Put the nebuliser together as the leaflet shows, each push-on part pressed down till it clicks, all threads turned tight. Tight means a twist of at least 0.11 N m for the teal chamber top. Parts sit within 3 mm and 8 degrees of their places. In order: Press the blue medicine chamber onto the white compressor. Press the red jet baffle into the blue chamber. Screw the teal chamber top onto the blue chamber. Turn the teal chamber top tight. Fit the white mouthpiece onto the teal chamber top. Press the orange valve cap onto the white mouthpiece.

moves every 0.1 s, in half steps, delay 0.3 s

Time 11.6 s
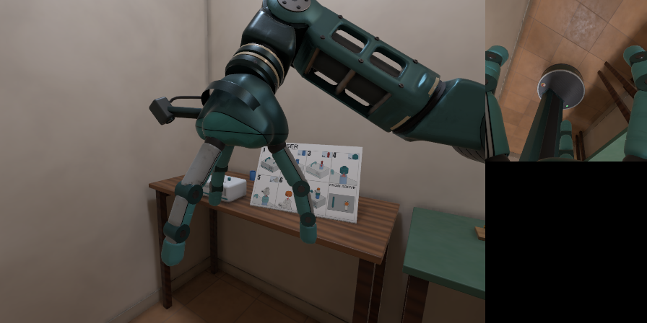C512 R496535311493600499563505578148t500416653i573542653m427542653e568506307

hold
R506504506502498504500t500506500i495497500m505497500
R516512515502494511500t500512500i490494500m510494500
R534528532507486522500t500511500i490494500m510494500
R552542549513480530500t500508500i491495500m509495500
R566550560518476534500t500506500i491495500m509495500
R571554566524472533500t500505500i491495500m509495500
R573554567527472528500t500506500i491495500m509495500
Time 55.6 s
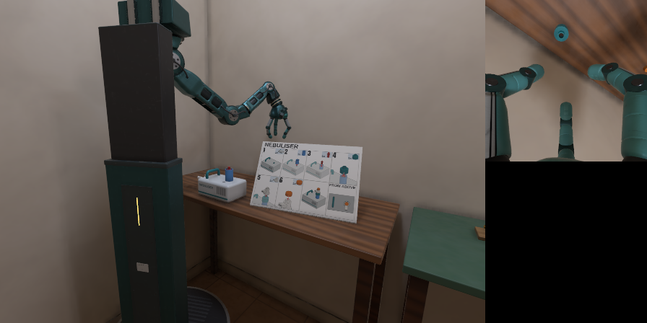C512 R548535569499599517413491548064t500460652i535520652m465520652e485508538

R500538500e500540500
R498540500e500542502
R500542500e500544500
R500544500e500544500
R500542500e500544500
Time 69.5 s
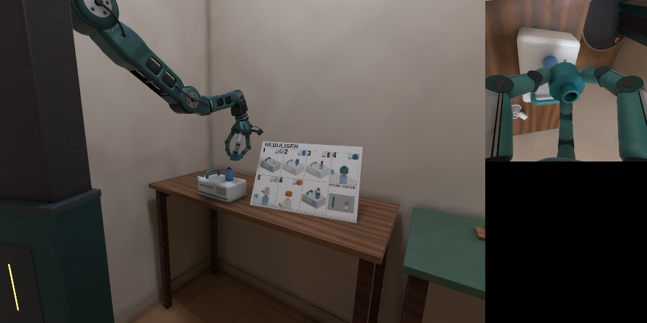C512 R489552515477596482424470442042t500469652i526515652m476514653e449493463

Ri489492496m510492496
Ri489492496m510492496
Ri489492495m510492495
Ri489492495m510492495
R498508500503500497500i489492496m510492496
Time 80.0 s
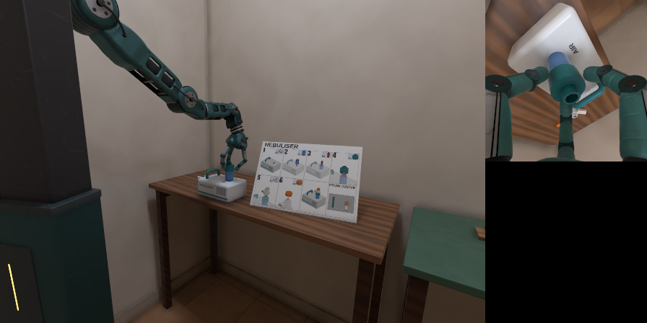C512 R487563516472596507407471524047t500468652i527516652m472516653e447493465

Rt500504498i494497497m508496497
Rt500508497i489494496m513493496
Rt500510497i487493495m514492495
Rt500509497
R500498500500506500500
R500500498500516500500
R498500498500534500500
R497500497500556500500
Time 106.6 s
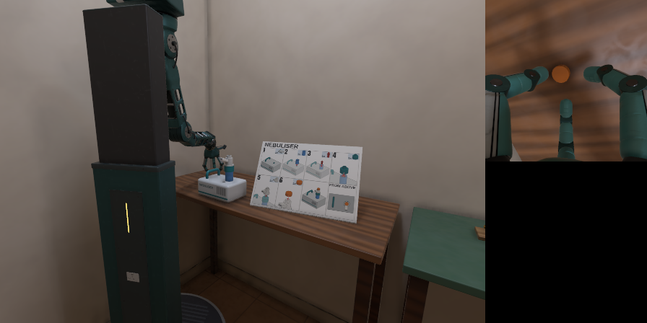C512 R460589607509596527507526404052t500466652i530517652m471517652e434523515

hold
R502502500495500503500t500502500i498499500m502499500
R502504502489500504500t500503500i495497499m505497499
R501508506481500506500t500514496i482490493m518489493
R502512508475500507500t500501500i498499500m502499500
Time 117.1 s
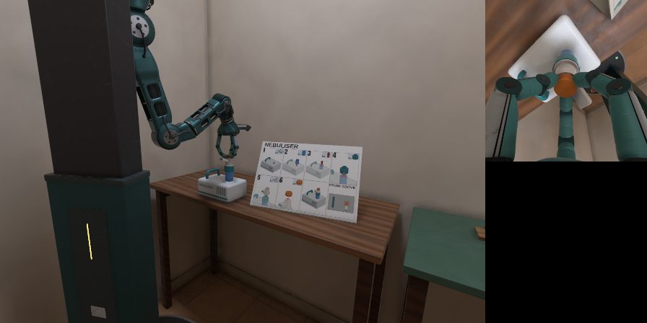C512 R486550516502600502467503406022t500480651i516509651m483510651e433525465

R500488500i468478473m533475471
Ri468478473m533475471
Ri468478473m534475470
Ri468478473m534474470
R502492500500500500500t500526485i473481480m529480478
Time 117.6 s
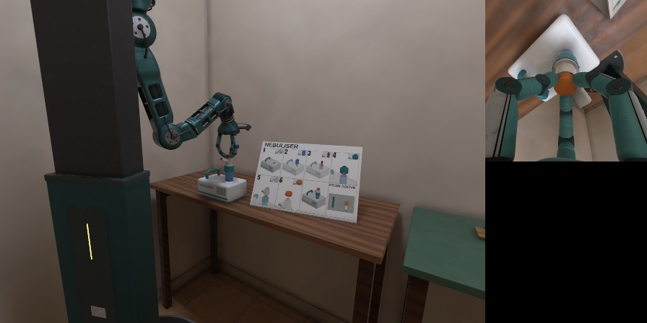C512 R487550516502600501467502406023t500480651i516509651m483510652e433525465

R502494500t500511495i489492494m512491494
Rt500499500i500500499m500500501
R500496500t500499500i501500500m499500500
Rt500499500i501501500m499500499
R500490500t500498500i501501500m499500499
R500478500t500495500i505503500m496502499
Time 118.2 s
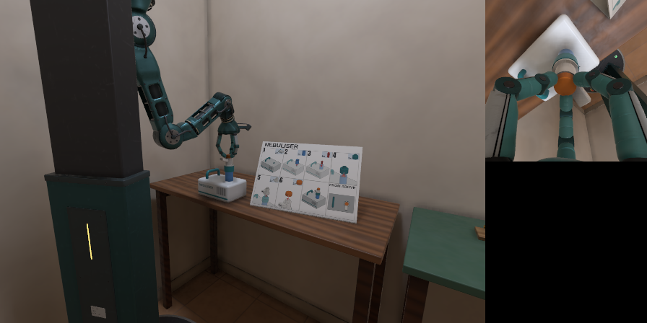C512 R487549516502600501467502406027t500478652i518510652m481511653e433524465

R498478498503500497500t500489500i511506500m490506499
R497486497507500492500t500484500i515509500m486508500
R492490491513500485500t500485501i514508501m486508501
R487486486520500477500
R482480483525500472500i505503500
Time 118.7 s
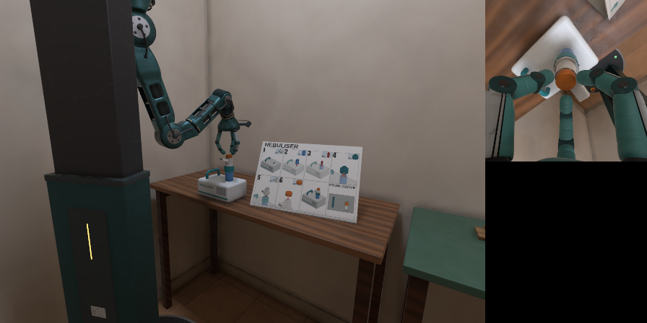C512 R487545516504600504467505406050t500466652i528516652m471517652e433524465

R479476480527500472500t500499500
R477474478525500472500
R475472477523500473500
R478474482518500480500
R483480485512500487500
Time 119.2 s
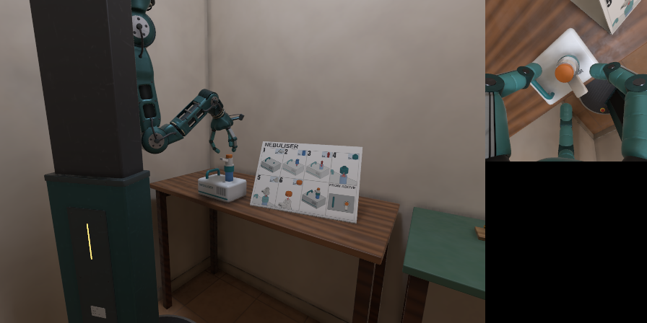C512 R483540513525594522470529409070t500457653i537521652m463522653e416527452

R490490492507500494500
hold
R500500502500500500500
hold
hold
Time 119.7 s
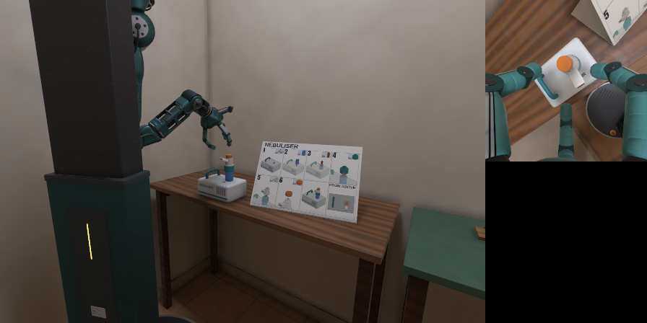C512 R479535510537587534475544414070t500457653i537522652m463522653e405526446

hold
hold
hold
hold
hold
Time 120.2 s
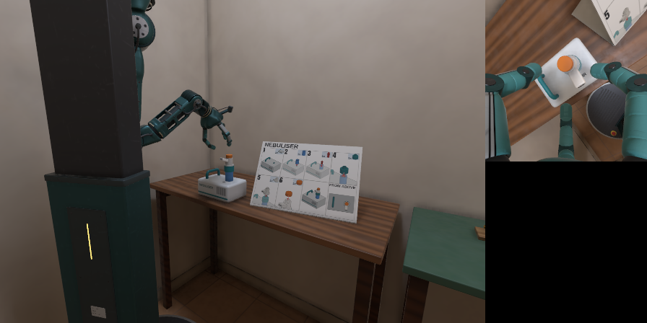C512 R479535510537587533475544414070t500457653i537522652m463522653e405527446

hold
hold
hold
hold
hold
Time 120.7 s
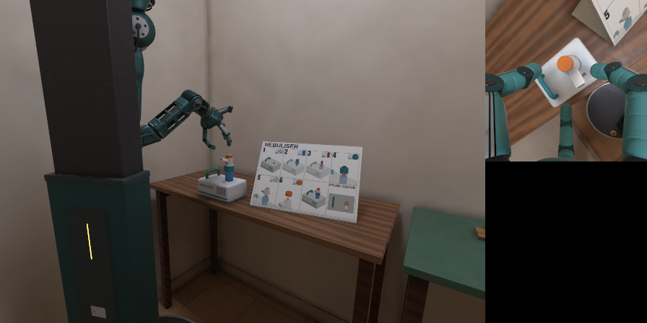C512 R479535510537587533475544414070t500457653i537522652m463522653e405527446

done
